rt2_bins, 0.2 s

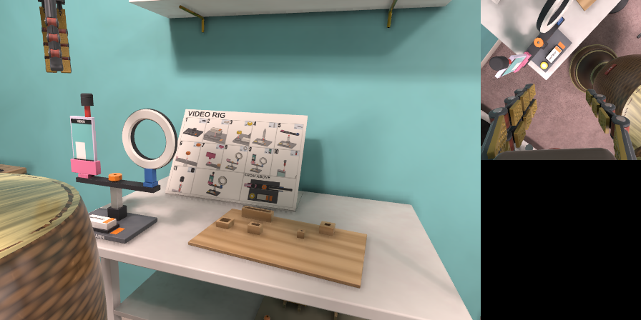R 375 138 1180, 0 -1 -100, -73 -69 1, 79. Camera -148 -388 1142, 94 27 -22, 28 -96 3

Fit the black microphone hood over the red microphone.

1 128 128 128 128 128 128 101
